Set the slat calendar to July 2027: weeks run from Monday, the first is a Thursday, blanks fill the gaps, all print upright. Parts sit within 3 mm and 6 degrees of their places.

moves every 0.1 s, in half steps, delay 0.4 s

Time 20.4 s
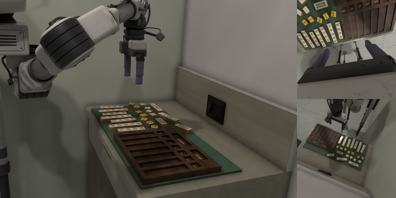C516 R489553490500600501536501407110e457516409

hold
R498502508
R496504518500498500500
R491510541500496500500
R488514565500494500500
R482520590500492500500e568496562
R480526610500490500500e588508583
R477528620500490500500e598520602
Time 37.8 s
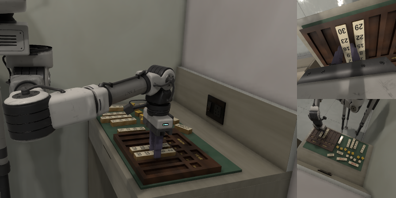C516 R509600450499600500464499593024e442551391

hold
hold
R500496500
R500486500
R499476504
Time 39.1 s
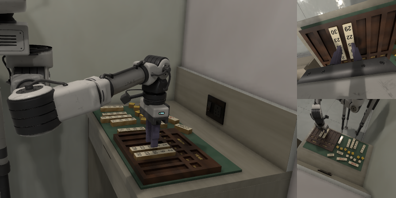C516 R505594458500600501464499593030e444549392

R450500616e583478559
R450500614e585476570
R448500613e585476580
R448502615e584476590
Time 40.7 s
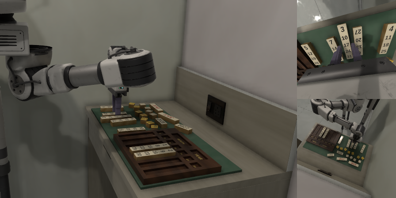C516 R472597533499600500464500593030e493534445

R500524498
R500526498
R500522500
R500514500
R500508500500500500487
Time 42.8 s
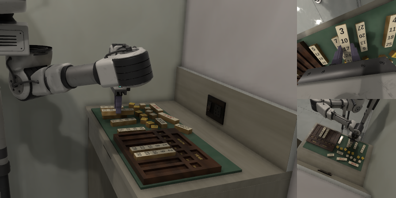C516 R475594527500600501480499598024e490533438

R544498401500596500500e416484428
R544500401500596500500e415484438
R545500401500598500500e418486447
R543500401500598500500e423486458
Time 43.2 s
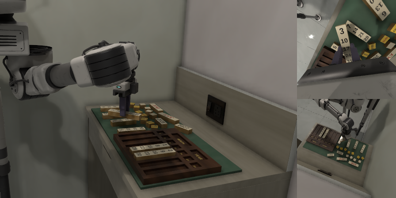C516 R483591508500600501543499590024e475528418

R543500401498596500500e435510459
R545500401498596500500e445522463
R545500401500598500500e448510474
R542500403500598500500e451490483
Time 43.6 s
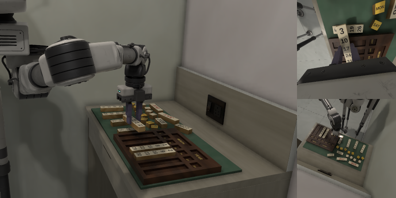C516 R492590488500600502592499540024e457525404

R542502403500598500500e457482490
R542506405500594500500e466484495
R537508416500582500500
R529510433500566500500
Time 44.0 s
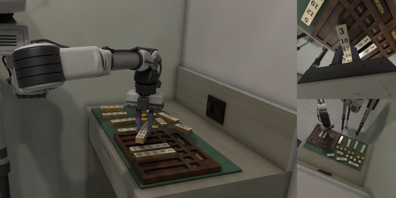C516 R501590467501600501596500471024e444527397

R520514455498544500500
R512514474498526500500
R505508489
hold
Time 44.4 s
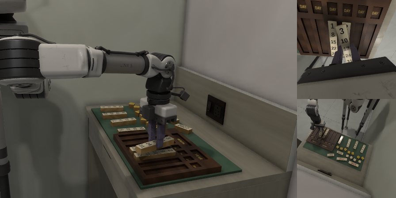C516 R509591449500600501562501421024e436525395

R500500500500500500500
hold
R500502502
R500506502
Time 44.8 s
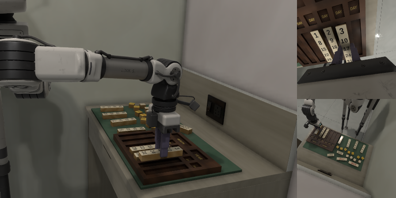C516 R512594440500600500536500407024e436526394

R502510502
R502510502
R500510502e500500500
R500512502
R500512500
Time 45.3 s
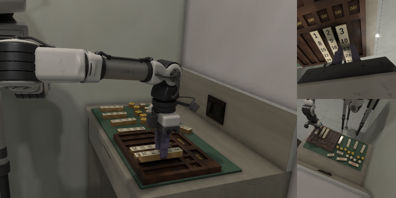C516 R512595440500600500536500407024e436526394

R500512500
R500512500
R500512500
R500510500
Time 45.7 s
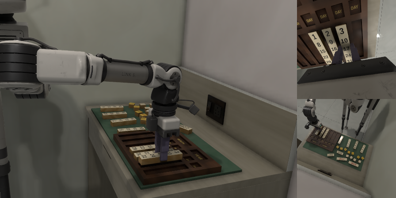C516 R513597441500600500536500407024e436527394

R500506500
hold
hold
R500500500500500500510
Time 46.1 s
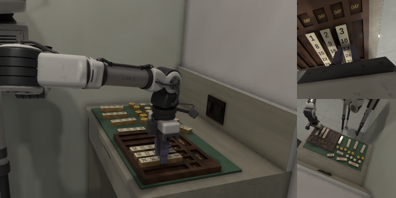C516 R513600441500600500536500407024e437528394

R500500500500500500506
hold
hold
R500496500
R500484500
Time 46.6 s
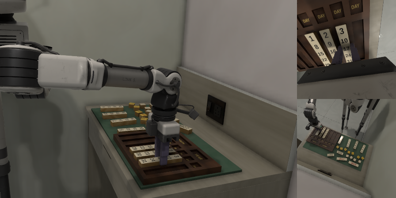C516 R513600441500600500536500407024e437529394

R497476505500496500500e495484503
R495474515500490500500e497484503
R488476534500476500500e503488505
R477480558502458500500e509496504
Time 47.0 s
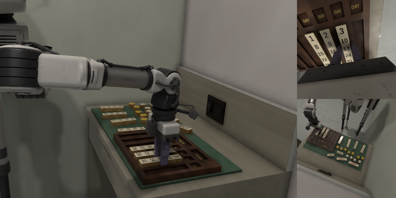C516 R513600441500600500536500407030e437528394

R467484583502442500504e521498507
R459490602500428500500e536502512
R456494615500420500500e551504520
R453496619500416500500e562506526
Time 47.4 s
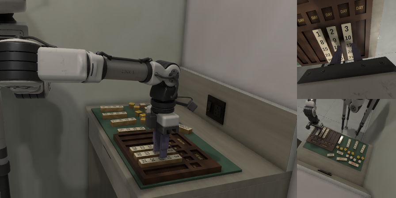C516 R511595444500600500544500410030e437526395

R453498619502416500500e571508532
R453500619502416500500e579510540
R453502619502416500500e587510552
R453500619500416500500e594508566
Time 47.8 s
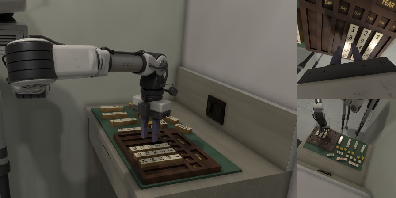C516 R503593465500600501582500442030e444526397

R453500619500416500500e595506579
R455500621500416500500e595506589
R453500621502416500500e590508602
R453500619502416500500e583510613
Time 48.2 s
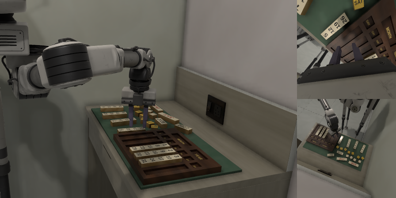C516 R494592490500600501600500500034e460527406

R453500619500418500500e575510621
R455500619500418500500e565510631
R453502619500416500500e554514635
R453504619502416500500e541516636
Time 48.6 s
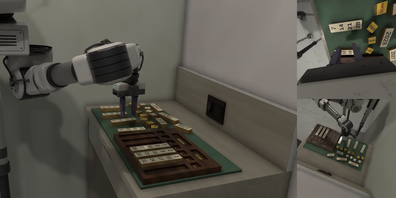C516 R485592512500600501585500552034e480528425

R454508613502420500500e529518629
R462512598502432498500e516516614
R471516575500448498500
R481518549500464500500
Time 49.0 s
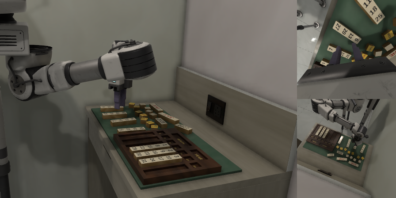C516 R474592540499600500533500594034e494530452

R490518526502480500500
R495510511502492500500
hold
hold
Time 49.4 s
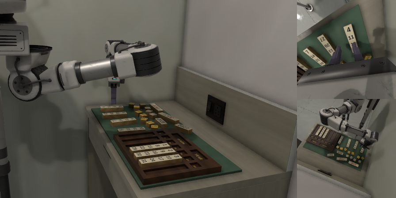C516 R466595560500600500483500599034e499534477

hold
R502510498
R500522498
R500528500
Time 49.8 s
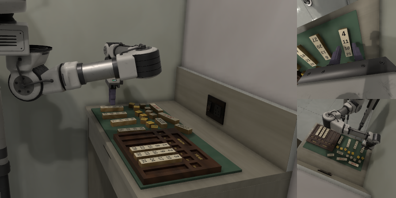C516 R464597564499600500474500597034e499536481

R500526500
R500516500
R500508500500500500483
hold
hold
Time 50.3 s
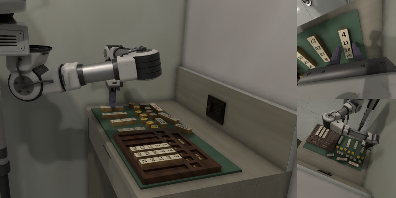C516 R465601564499600500474500597034e499538481

hold
hold
hold
R500498500500500500491
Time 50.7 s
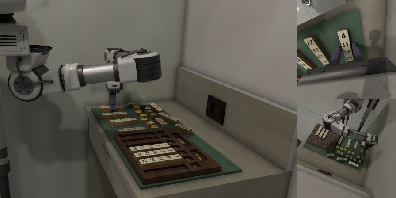C516 R465603564499600500474500597034e500539481

R500486500e498486498
R500470498e497478495
R505460489500508500500
R510460475500516500500
R519464453500532500500
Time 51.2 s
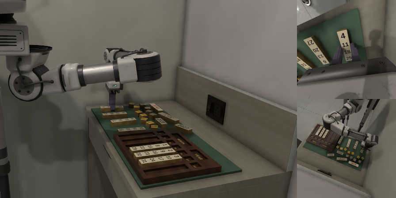C516 R465603564499600500474500597024e500539481

R530470431500546500500e490474416
R539478406500560500500e482476387
R547484392500570500500e471480371
R548490384500576500500e461486362
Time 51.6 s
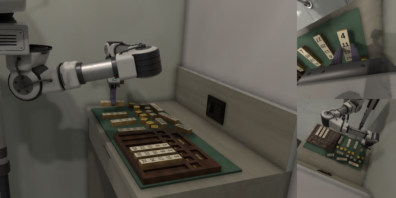C516 R466596562499600500480499598024e499535478

R548496384500578500500e451492368
R548500386500576500500e440492374
R548502386498576502500e432492382
R548500384498576502500e424494391
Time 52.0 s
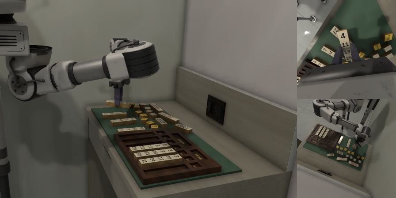C516 R475591540500600501528499596024e495530456

R548500384500576500500e416494399
R548500384500576500500e412494409
R548500384498576500500e413496421
R548500384498576500500e414496434
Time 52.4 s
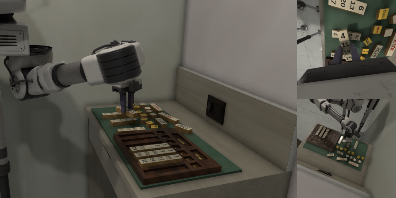C516 R484590516500600501575499566024e483529428

R548500386500576500500e418498445
R548498386500576500500e424494456
R548500386500576500500e432492466
R548500384500576500500e438492474
